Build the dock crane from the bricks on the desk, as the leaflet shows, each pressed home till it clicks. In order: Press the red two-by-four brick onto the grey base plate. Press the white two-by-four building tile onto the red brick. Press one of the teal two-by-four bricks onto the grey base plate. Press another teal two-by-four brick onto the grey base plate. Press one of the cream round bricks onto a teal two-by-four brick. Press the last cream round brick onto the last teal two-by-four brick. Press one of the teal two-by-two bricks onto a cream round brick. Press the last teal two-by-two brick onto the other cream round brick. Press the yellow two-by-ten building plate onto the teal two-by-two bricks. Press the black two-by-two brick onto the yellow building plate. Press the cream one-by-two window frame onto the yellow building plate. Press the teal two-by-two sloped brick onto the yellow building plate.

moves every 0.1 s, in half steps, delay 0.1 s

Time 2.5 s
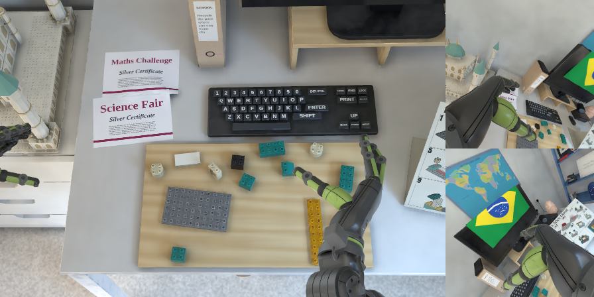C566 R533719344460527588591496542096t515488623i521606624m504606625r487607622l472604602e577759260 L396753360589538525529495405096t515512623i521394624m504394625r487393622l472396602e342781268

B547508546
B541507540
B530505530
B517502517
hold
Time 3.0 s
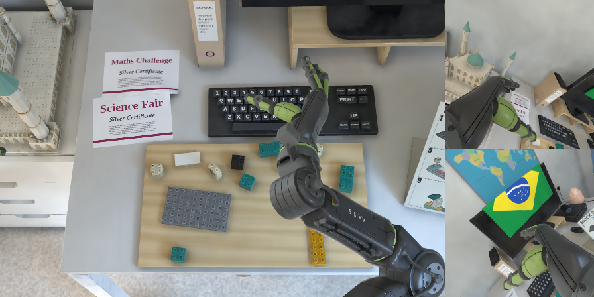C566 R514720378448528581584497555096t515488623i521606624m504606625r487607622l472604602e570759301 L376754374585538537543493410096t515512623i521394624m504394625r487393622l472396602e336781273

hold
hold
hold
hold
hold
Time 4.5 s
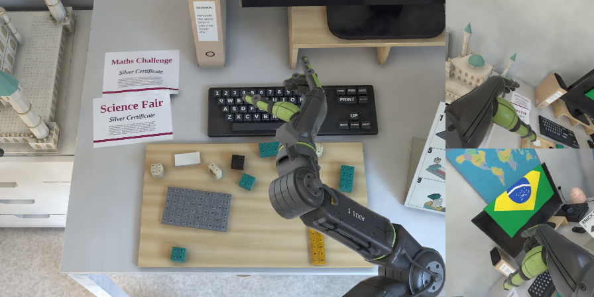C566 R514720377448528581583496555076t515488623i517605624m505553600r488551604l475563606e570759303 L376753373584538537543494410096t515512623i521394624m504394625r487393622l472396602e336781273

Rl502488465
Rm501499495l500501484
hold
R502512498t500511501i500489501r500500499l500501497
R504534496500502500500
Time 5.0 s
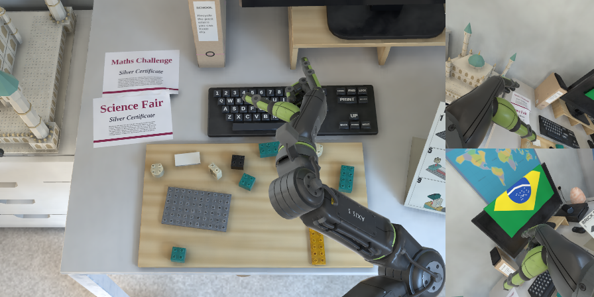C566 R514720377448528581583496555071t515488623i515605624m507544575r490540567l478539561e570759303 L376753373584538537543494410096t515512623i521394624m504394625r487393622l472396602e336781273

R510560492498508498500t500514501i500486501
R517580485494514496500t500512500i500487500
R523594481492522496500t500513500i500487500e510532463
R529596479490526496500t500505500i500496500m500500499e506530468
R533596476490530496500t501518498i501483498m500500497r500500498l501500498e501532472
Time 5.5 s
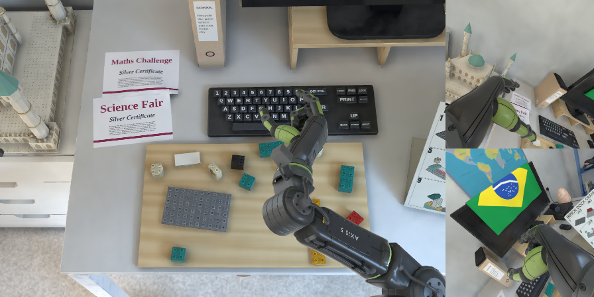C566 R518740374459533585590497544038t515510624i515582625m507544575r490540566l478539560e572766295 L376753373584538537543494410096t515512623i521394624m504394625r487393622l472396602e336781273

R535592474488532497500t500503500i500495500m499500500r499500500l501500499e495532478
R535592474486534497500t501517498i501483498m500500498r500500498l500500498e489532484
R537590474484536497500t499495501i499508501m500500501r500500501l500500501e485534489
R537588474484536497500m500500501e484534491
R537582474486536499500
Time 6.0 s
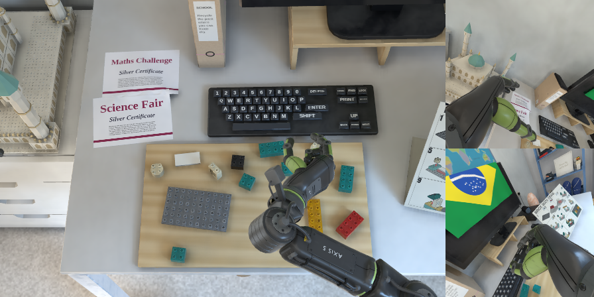C566 R529766368487544589599498516024t515520624i516574625m506544573r490540565l479539559e571775289 L376753373584538537543494410096t515512623i521394624m504394625r487393622l472396602e336781273

R537580474486536501500t500496500i500503500e471552483
R537580474484536501500e457570474
R537578476484534501500e440584463
R537576476486534503500e428586455
R539578474486536505500e426576455
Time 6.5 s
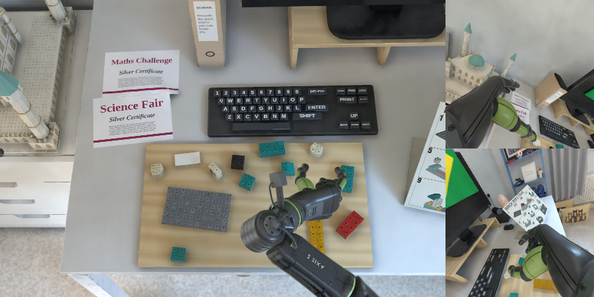C566 R539788361514556582599499484033t515513625i515580626m506544574r490540566l479539560e561791283 L376753373584538537543494410096t515512623i521394624m504394625r487393622l472396602e336781273

R539576474486536505500e432558463
R539578476486536505500e439546471
R539578478488536507500e433542473
R539578478488536507500e421542474
R539578478488536507500e413538480
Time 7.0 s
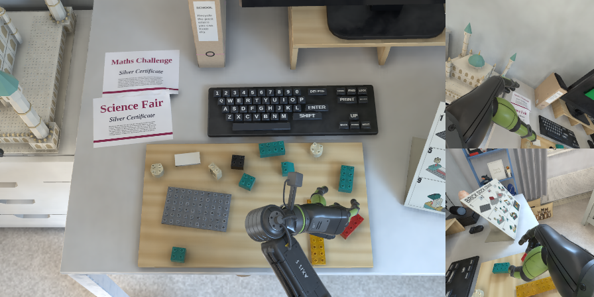C566 R551810354536567566588500452034t515513625i515580626m506544574r490540566l479539560e543806273 L376753373584538537543494410096t515512623i521394624m504394625r487393622l472396602e336781273

R537580478488534509500e415528488
R537580478490532508500e440516497
R531572483492526508500
R522556489494518506500
R512536495
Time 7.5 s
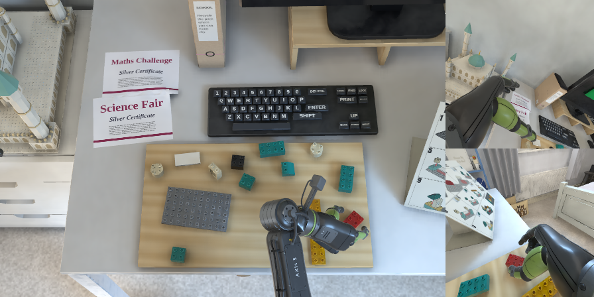C566 R560831348546575547571500430034t515513625i515580626m506544574r490540566l479539560e525813270 L376754373584538537543494410096t515512623i521394624m504394625r487393622l472396602e336781273

R504514498500504500500
hold
hold
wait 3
R504498498
hold
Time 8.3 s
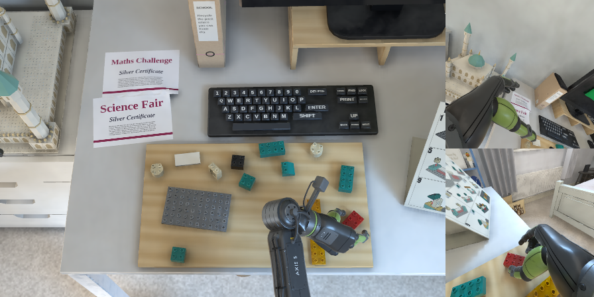C566 R561835348548575545569500428034t515513625i515580626m506544574r490540566l479539560e524813271 L376753373584538537543494410096t515512623i521394624m504394625r487393622l472396602e336781273

hold
hold
R498508504t500506500i500495500
R494516508500498500500
R496522506t500506500i500495500
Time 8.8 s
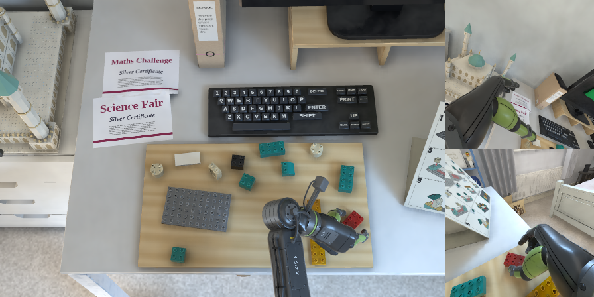C566 R561836349547575545569500428029t515516625i515578626m506544574r490540566l479539560e524813271 L376753373584538537543494410096t515512623i521394624m504394625r487393622l472396602e336781273

R498526502t500504500i500495500
R500522500t500504500i500495500
R502514500t500504500i500494500
R502506498t500505500i500494500
Rt500505500i500494500
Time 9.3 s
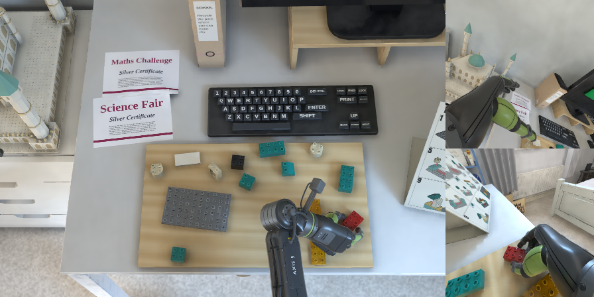C566 R560841350547575546570500428019t515523625i515570626m506544574r490540566l479539560e522813271 L376753373584538537543494410096t515512623i521394624m504394625r487393622l472396602e336781273

Rt500505500i500497500
Rt500505499i500494499l500500499
Rt500510497i501489497m500500497r500500498l500500497
Rt501514496i502484495r500500497l501500497
Rt501514496m500500497r500500497
Rt501516496i502485496m500500497r500500497l501501498
R502496498m500500497r500500497l500500498
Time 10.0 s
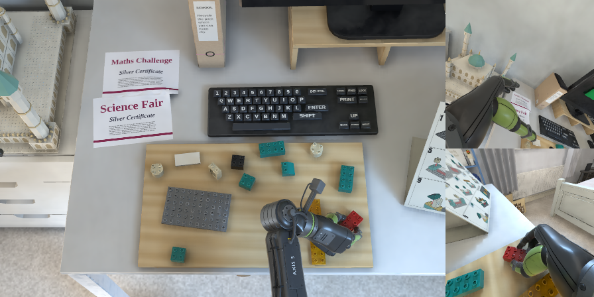C566 R560841350547575546570500428015t515525624i515566625m506544571r490540563l479539557e522813271 L376753373584538537543494410096t515512623i521394624m504394625r487393622l472396602e336781273

R498480498500498502500m500500497r500500497l500500498
R492460498500492502500m500500497r500500497l500500498e512498497
R472452501500478500500e517500483
R452456502500462500500m500500497r500501498l500501498
R436462503502450500500
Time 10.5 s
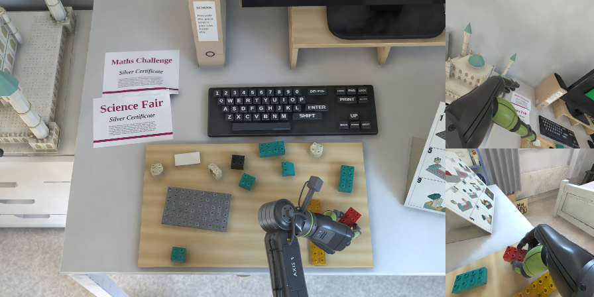C566 R557835350543576549575500434015t515525624i515567625m506544566r490540559l479540554e524813270 L376753373584538537543494410096t515512623i521394624m504394625r487393622l472396602e336781273

R430470503502444500500
R426478503502442500500m500501498r500501498l500501499e530496459
R424482506500442500500
R424486506500440500500
R424490508502440502500r499502499
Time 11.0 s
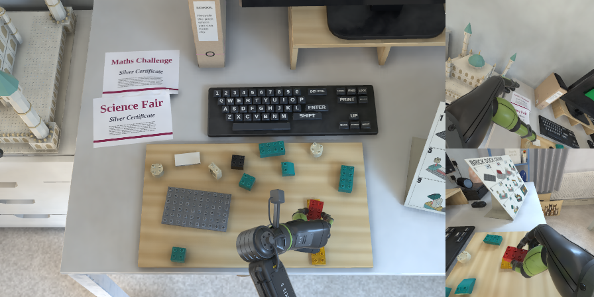C566 R536827352514576564598500479015t515525624i515567625m506545563r490541557l478541552e530813259 L376753373584538537543494410096t515512623i521394624m504394625r487393622l472396602e336781273

R424492508502440502500e543486482
R424492508500440500500e548484492
R426494509500440500500e544482500
R424498512502440502500e544482506
R424500512502442502500e543480516
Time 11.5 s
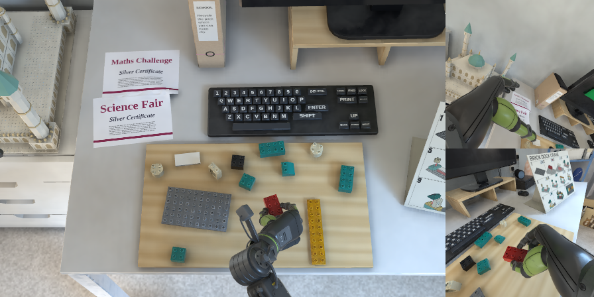C566 R513825355478576561594500534015t515525624i515567625m506545563r490543556l478542551e540809255 L376753373584538537543494410096t515512623i521394624m504394625r487393622l472396602e336781273

R424502512500440502500
R423502514500440502500
R423506514500440502500
R423510514500440500500
R423514516502440500500e529474563
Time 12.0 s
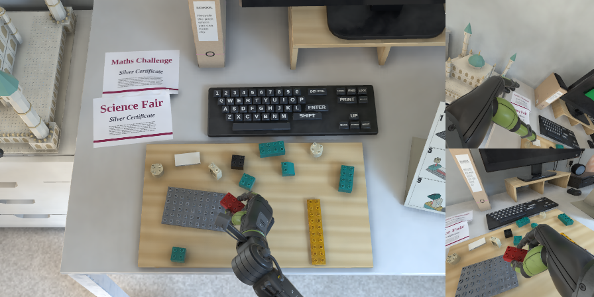C566 R491827358449576541562500578015t515525624i515567625m506545563r490543556l478542551e550805262 L376753373584538537543494410096t515512623i521394624m504394625r487393622l472396602e336781273

R429520515500444502500
R435528513500450502500
R454532510500464502500
R472532507500478500500
R490520504500490500500
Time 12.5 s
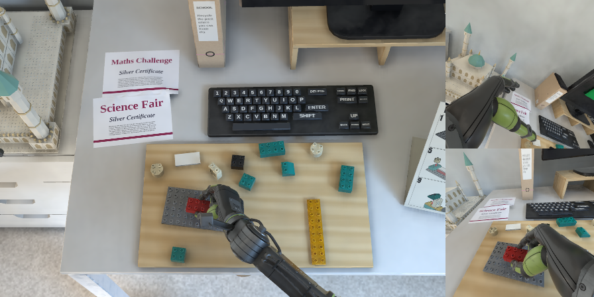C566 R472834360436575513520500598015t515525624i515567625m506545563r490543556l478542551e553799277 L376754373584538537543494410096t515512623i521394624m504394625r487393622l472396602e336781273

hold
hold
hold
R500500504
R496502508500502500500
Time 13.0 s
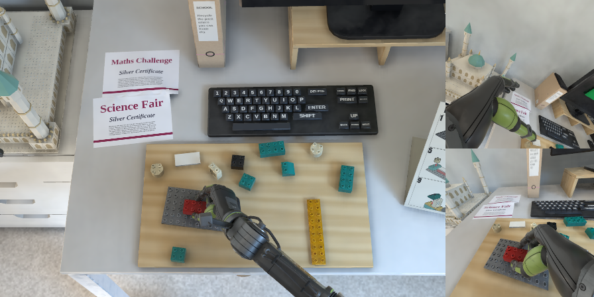C566 R470836361435575510515500599015t515525624i515567625m506545563r490543556l478542551e553799279 L376753373584538537543494410096t515512623i521394624m504394625r487393622l472396602e336781273

R496506508
R500508504
R502508500
R502506498
R502506498
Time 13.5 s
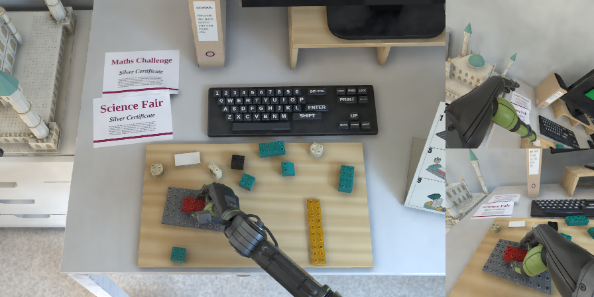C566 R470839363435576510516500599015t515525624i515567625m506545563r490543556l478542551e551800279 L376753373584538537543494410096t515512623i521394624m504394625r487393622l472396602e336781273

R502508498
hold
hold
hold
R500498496500502500500
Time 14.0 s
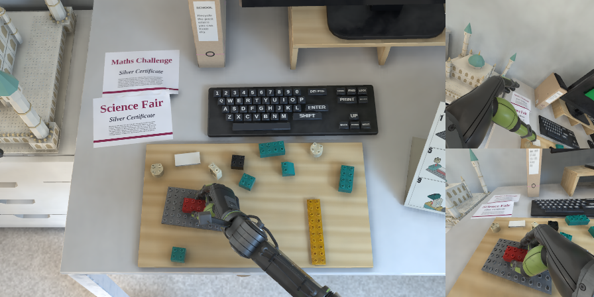C566 R470839363435575510516500599015t515525624i515567625m506545563r490543556l478542551e551800279 L376753373584538537543494410096t515512623i521394624m504394625r487393622l472396602e336781273

R500492496
hold
R502498500
R502504500
R502506498
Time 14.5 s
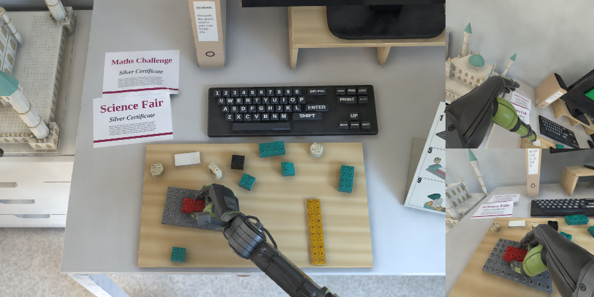C566 R469839362435575511517500599015t515525624i515567626m506545563r490543556l478542551e550801279 L376753373584538537543494410096t515512623i521394624m504394625r487393622l472396602e336781273

hold
hold
R502510498t503525492i504476491m500500501r500500501
R504518498t505537485i507464484
R506524496t504539483i506463482
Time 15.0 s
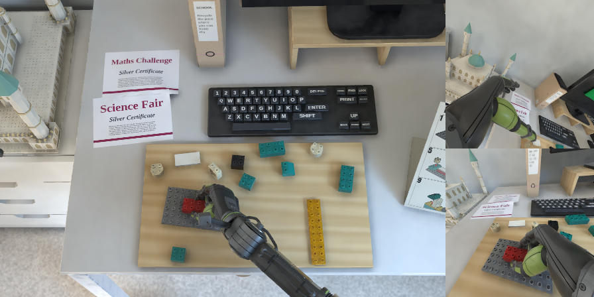C566 R469840362435575511517500599015t516526624i516566625m506545563r490543556l478542551e550801278 L376753373584538537543494410096t515512623i521394624m504394625r487393622l472396602e336781273

R506532496r500500499
R508538496m500500499
R508540496
R508538498
R506534498
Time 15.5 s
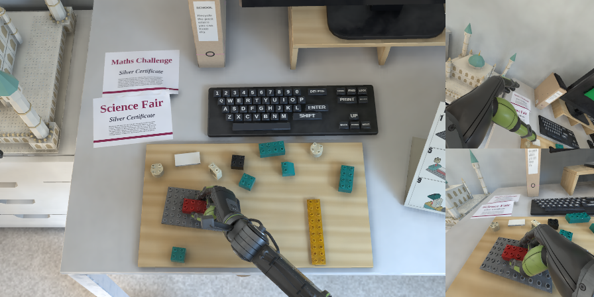C566 R470842362434574512516498599014t520527624i517566625m506545563r490543556l478542551e550801277 L376753372584538538543494410096t515512623i521394624m504394625r487393622l472396602e336781273

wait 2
R502520498t500520494i502480493
R500508498t500499500i500499500e498498504
R500502498t500498500i500502500
R498496498t500496500i500504500
R498490498t499490500i500510500m500499503r500499502l500499501
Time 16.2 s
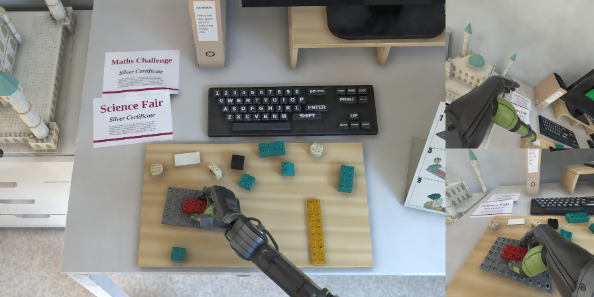C566 R470842362435575511516500599017t520524624i517567625m506545563r490543556l478542551e551800278 L376753373584538537543494410096t515512623i521394624m504394625r487393622l472396602e336781273

R498486498t497487500i499515500m500499507r500497503l500498504
R500478498t496492500i498510500m500498507r500498506l500499503
R500468502498500500500i499503500m500500506r500499504l501499506
R499462522490496496500t498501500i499499500m500500505
R492460544482490493500r500500502l501499504
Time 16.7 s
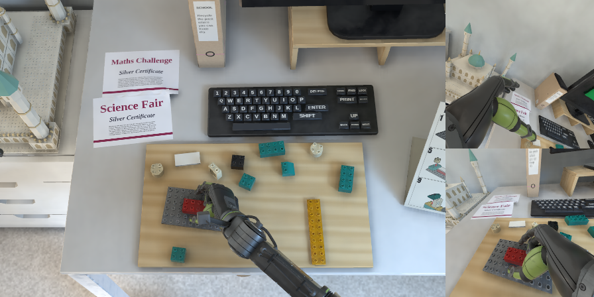C566 R469838363435575511517501599035t516512624i516581626m506543570r490540561l478540556e551800279 L376753373584538537543494410096t515512623i521394624m504394625r487393622l472396602e336781273

R487468567480484493500r500500502
R484480583484480495500r500500502
R484492591496480500500r500500502
R484502587506478508500r500500502
R487518571515480513500
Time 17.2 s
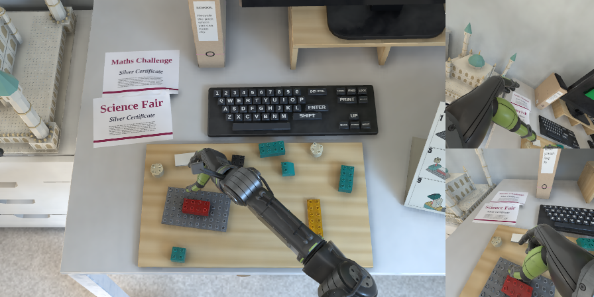C566 R466832381438578492503513599033t515513624i515580626m506543574r490540564l479539560e545790303 L376754374584538537543494410096t515512623i521394624m504394625r487393622l472396602e336781273

R491530558521486515500
R498536536517494511500
R501532516510498506500
R502522502
hold
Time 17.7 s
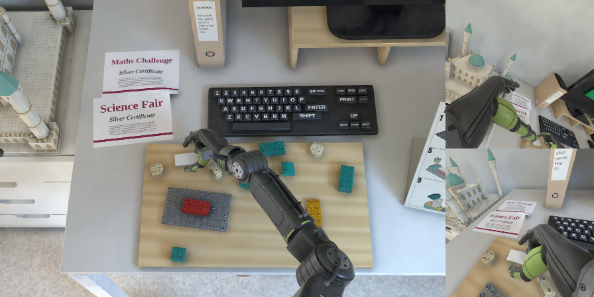C566 R464839395432573493491501600033t515513624i515580626m506543574r490540566l479539560e536789309 L376753373584538537543494410096t515512623i521394624m504394625r487393622l472396602e336781273

hold
hold
hold
R500502502t500505500i500495500
R500506504
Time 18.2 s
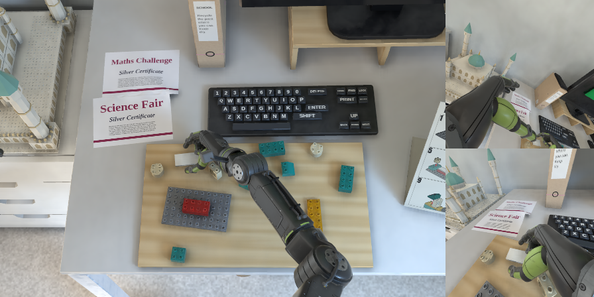C566 R464840395432573494491500600033t515514624i515580626m506543574r490540566l479539560e535790309 L376753373584538537543494410096t515512623i521394624m504394625r487393622l472396602e336781273

R500510504i500495500
R502512502t500504500i500495500
R502510500i500495500
R502506498t500504500i500495500
Rt500504500i500494500
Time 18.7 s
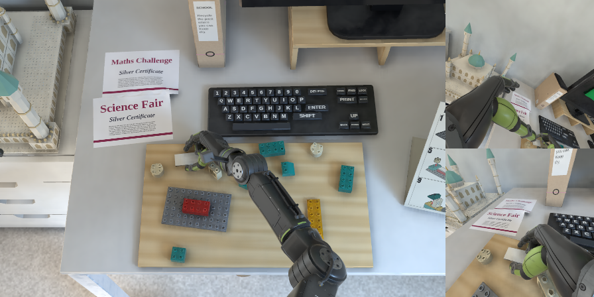C566 R464843396432573494491500600022t516520624i515572626m506543574r490540566l479539560e533790309 L376753373584538537543494410096t515512623i521394624m504394625r487393622l472396602e336781273

Rt500504500i500494500
Rt500504500i500494500
Rt499504500i500494500
Rt499504500i500494500
Rt499500500i500498500
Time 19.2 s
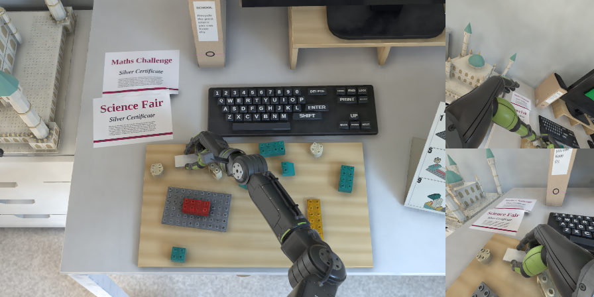C566 R464843396432573494491500600013t515526624i515564626m506543574r490540566l479539560e533791309 L376753373584538537543494410096t515512623i521394624m504394625r487393622l472396602e336781273

Rt500504499i501494498l500500499
Rt500510498i501489497m500500497r500500498l500500498
Rt500510498i501489497r500500497l501500497
Rt500509498i501491497m500500497r500500497
R502498498t500510498i502490497m500500497r500500497l501501497
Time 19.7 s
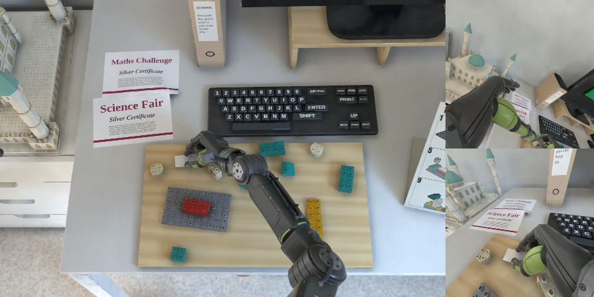C566 R464843396432573494491500600007t516529624i516559625m506543571r490540563l479539557e533790309 L376753373584538537543494410096t515512623i521394624m504394625r487393622l472396602e336781273

R502486496500502500500t500511497i502489496m500500497r500500497
R502472492t500512497i502487496m500500497r500500497l500500498e522490501
R507458476500504500500t501508498i501491497m500500497r500500497l500500498
R512450455500508500500t501505498i501495498m500500497l500501498
R515452431500512502500i501494498r500501498
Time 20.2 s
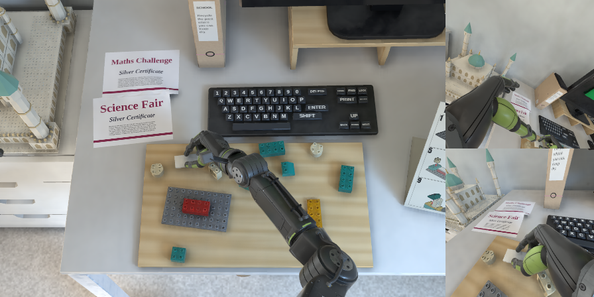C566 R464837392432574496494500600007t515529624i516559625m507544567r490540559l479540553e538789308 L376754373584538537543494410096t515512623i521394624m504394625r487393622l472396602e336781273

R516456417500516502500t501507498i501493498m500501498l500501499
R518466411500518500500t501509498i501491497m500501498r500501499l500501499
R518476411500518500500t501510498i501490497r500501499l500501499
R518492415498518502500t501512497i502489496l500501499
R517508425498516502500t501513496i502487495r499501499
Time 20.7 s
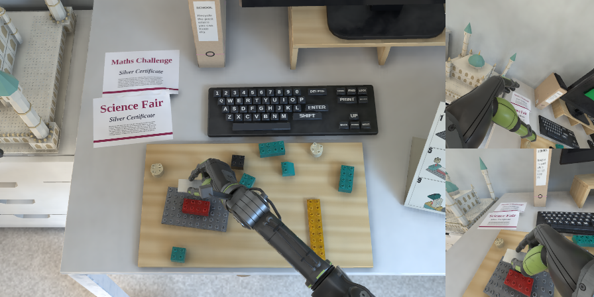C566 R468828371432573507509499600007t515529624i516558625m507545564r490541557l478541552e551795290 L376753373584538537543494410096t515512623i521394624m504394625r487393622l472396602e336781273

R510522451r499501499
R505530478500504500500m500501499
R502520494t501512497i502490496r500501499
Rt501507498i501494498
Rt501506499i501495499m500499501r500501500
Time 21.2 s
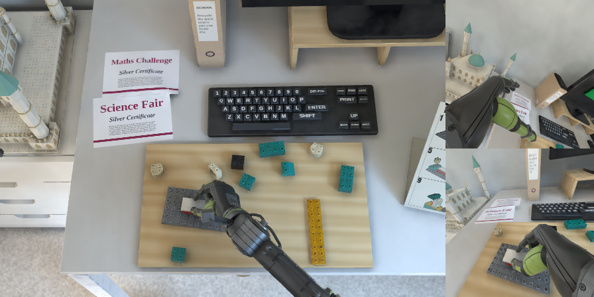C566 R470833362433573511516500599008t515529624i516558625m507546563r490542556l478542551e551800277 L376753373584538537543494410096t515512623i521394624m504394625r487393622l472396602e336781273

Rr500500501l501499501
Rt500505499m500499502
R502502502r500500501
R502504504498502498500
R502506504
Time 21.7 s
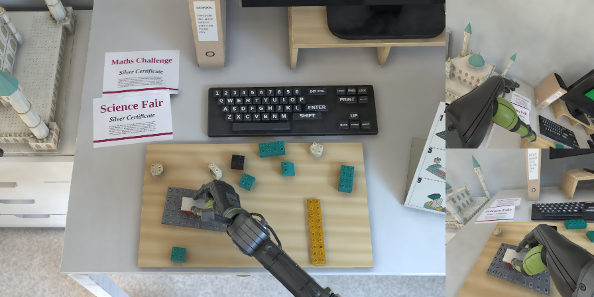C566 R470833363433573510516500599007t515529624i516558626m507544565r490542557l479541552e551800278 L376753373584538537543494410096t515512623i521394624m504394625r487393622l472396602e336781273

R502508502500502500500
R502508498
R502506498
R502506498
R502506498
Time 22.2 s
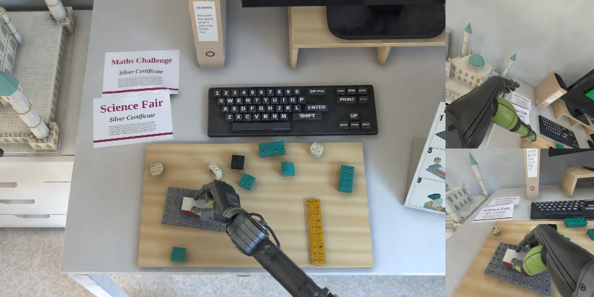C566 R470836363433574511517501599007t515529624i516558626m507544565r490543557l479541552e550801278 L376753373584538537543494410096t515512623i521394624m504394625r487393622l472396602e336781273

Rt500507498i500494497
Rt501508498i501492497m500500499
Rt500510497i501491496r500500499l500501499
Rt501511497i502489496m500501498
R502506498t501513496i502487495
R502512498r500501499
R504518498
R504526496
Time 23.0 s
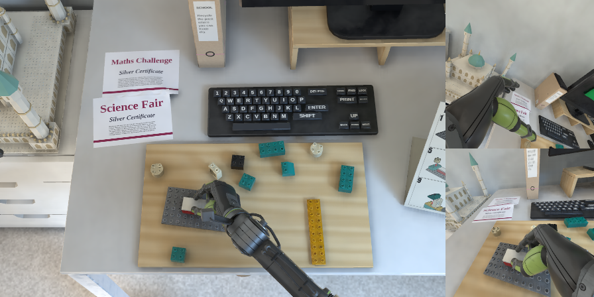C566 R470836363433573511517500599008t516528624i516558625m507545563r490543556l478542551e550801277 L376753373584538537543494410096t515512623i521394624m504394625r487393622l472396602e336781273

R506532496
R506538496
R506542496
hold
hold
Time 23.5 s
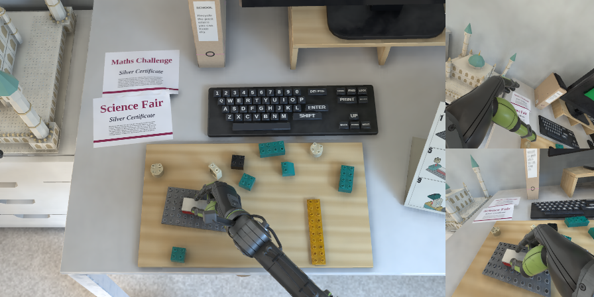C566 R470837363432572512516499599009t518527624i517557624m507545563r490543556l478542551e550801277 L376753372584538537543494410096t515512623i521394624m504394625r487393622l472396602e336781273

hold
R502524496i501490496
R500512496t498504500i499501500m500499502r500499502l500499501
R500506496t497485502i497522503m500498507r500499503l500499502
R498498496t497471500i497537501m499500508r500498508l501498507
R498484496t497467499i498539499m499500508r500498507
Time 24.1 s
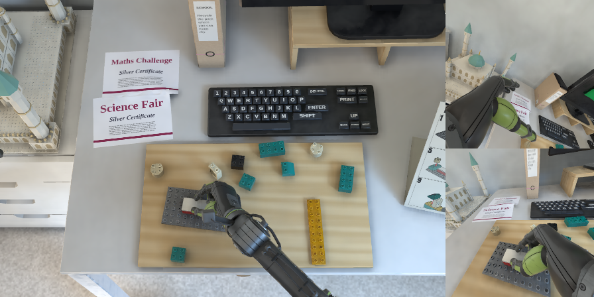C566 R470837363433573511516500599010t518527624i517561625m507544566r490542558l478541552e550801277 L376753373584538537543494410096t515512623i521394624m504394625r487393622l472396602e336781273

R504464500i500519498m500500505
R530454505496500496500t500493499r500500502l500500502
R555452509490500494500t500500501r500500502
R579462514486502493500t500502501i500499500l500499501
R593474518486502493500e563438517
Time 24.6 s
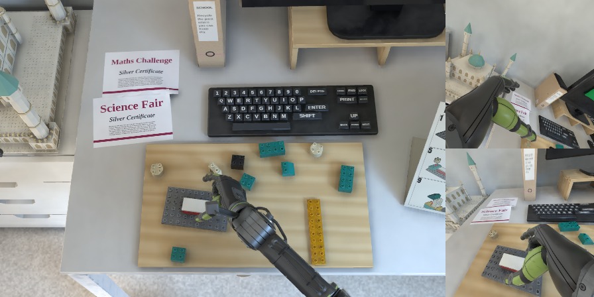C566 R476829364435576508517504598059t515496624i515597625m506544574r490541565l479540559e555797280 L376753373584538537543494410096t515512623i521394624m504394625r487393622l472396602e336781273

R599480517488500493500
R601486517490500492500
R599492517492500494500
R599492519494500494500
R597496517
